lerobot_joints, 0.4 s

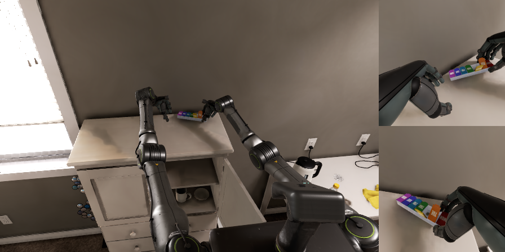R joints 85 1 35 6 -65 44, 957 42 1350, 20 37 -91, 97 -24 11, 37, tips 18 27 148, 25 83 149, 5 79 150, -15 76 144, -33 78 130. L joints 82 28 32 44 -77 -6, 939 256 1392, 2 -31 -95, -97 21 -9, 58, tips 18 -18 148, 25 -94 149, 5 -94 149, -15 -95 145, -33 -97 130. Torso joints 934. Camera -192 285 2140, 80 -11 -59, -13 -99 1
{"right_j1.pos": 84.8, "right_j2.pos": 0.7, "right_j3.pos": 34.5, "right_j4.pos": 6.3, "right_j5.pos": -65.4, "right_j6.pos": 44.5, "right_grip.pos": 32, "right_thumb_x.pos": 18.3, "right_thumb_y.pos": 26.6, "right_thumb_z.pos": 147.7, "right_index_x.pos": 25.0, "right_index_y.pos": 83.4, "right_index_z.pos": 149.0, "right_middle_x.pos": 4.6, "right_middle_y.pos": 79.0, "right_middle_z.pos": 149.5, "right_ring_x.pos": -15.3, "right_ring_y.pos": 76.1, "right_ring_z.pos": 144.4, "right_little_x.pos": -32.9, "right_little_y.pos": 77.9, "right_little_z.pos": 130.1, "left_j1.pos": 82.5, "left_j2.pos": 27.6, "left_j3.pos": 32.2, "left_j4.pos": 43.8, "left_j5.pos": -77.4, "left_j6.pos": -5.6, "left_grip.pos": 51, "left_thumb_x.pos": 18.1, "left_thumb_y.pos": -17.9, "left_thumb_z.pos": 148.0, "left_index_x.pos": 24.9, "left_index_y.pos": -94.0, "left_index_z.pos": 149.1, "left_middle_x.pos": 5.0, "left_middle_y.pos": -93.9, "left_middle_z.pos": 148.9, "left_ring_x.pos": -14.8, "left_ring_y.pos": -94.6, "left_ring_z.pos": 144.7, "left_little_x.pos": -32.5, "left_little_y.pos": -96.8, "left_little_z.pos": 130.1, "t1.pos": 933.6}

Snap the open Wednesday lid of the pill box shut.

{"right_j1.pos": 84.6, "right_j2.pos": 4.3, "right_j3.pos": 32.2, "right_j4.pos": 25.8, "right_j5.pos": -63.5, "right_j6.pos": 21.6, "right_grip.pos": 19, "right_thumb_x.pos": 20.3, "right_thumb_y.pos": 53.4, "right_thumb_z.pos": 140.7, "right_index_x.pos": 24.8, "right_index_y.pos": 70.6, "right_index_z.pos": 146.0, "right_middle_x.pos": 5.1, "right_middle_y.pos": 66.3, "right_middle_z.pos": 145.3, "right_ring_x.pos": -15.3, "right_ring_y.pos": 75.7, "right_ring_z.pos": 144.2, "right_little_x.pos": -32.8, "right_little_y.pos": 77.8, "right_little_z.pos": 130.1, "left_j1.pos": 80.5, "left_j2.pos": 25.7, "left_j3.pos": 38.7, "left_j4.pos": 40.1, "left_j5.pos": -78.7, "left_j6.pos": 1.5, "left_grip.pos": 51, "left_thumb_x.pos": 18.2, "left_thumb_y.pos": -17.2, "left_thumb_z.pos": 147.8, "left_index_x.pos": 24.8, "left_index_y.pos": -94.0, "left_index_z.pos": 149.1, "left_middle_x.pos": 5.0, "left_middle_y.pos": -93.1, "left_middle_z.pos": 149.6, "left_ring_x.pos": -14.8, "left_ring_y.pos": -94.4, "left_ring_z.pos": 144.6, "left_little_x.pos": -32.6, "left_little_y.pos": -96.5, "left_little_z.pos": 129.9, "t1.pos": 933.5}
